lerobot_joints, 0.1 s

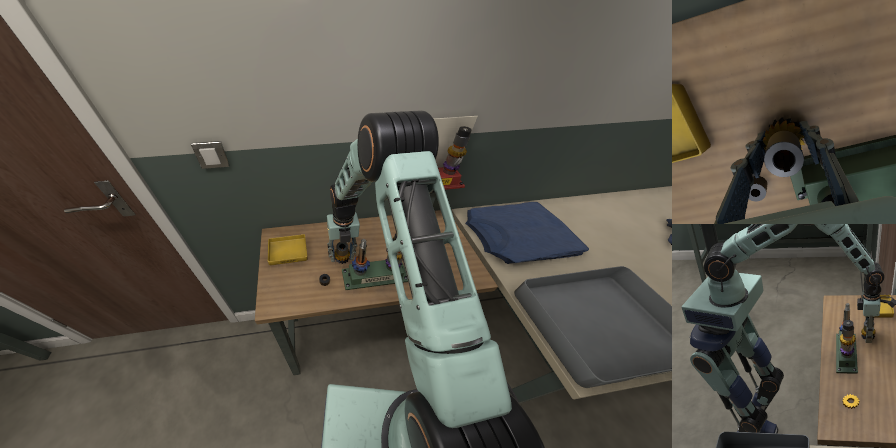R joints -16 54 3 91 -4 35 7, 543 167 22, 0 0 -100, 23 -97 0, 56. Torso joints 412. Base. Camera 0 142 750, 69 6 -72, 9 -100 0
{"j1.pos": -15.9, "j2.pos": 54.3, "j3.pos": 2.9, "j4.pos": 91.0, "j5.pos": -4.1, "j6.pos": 34.8, "j7.pos": 7.5, "grip.pos": 40, "t1.pos": 412.4, "forward.pos": 0.0, "left.pos": 0.0, "turn_left.pos": 0.0}

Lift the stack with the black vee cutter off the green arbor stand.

{"j1.pos": -15.9, "j2.pos": 54.4, "j3.pos": 2.9, "j4.pos": 90.9, "j5.pos": -4.1, "j6.pos": 34.9, "j7.pos": 7.5, "grip.pos": 53, "t1.pos": 412.6, "forward.pos": -0.1, "left.pos": -0.1, "turn_left.pos": 0.0}
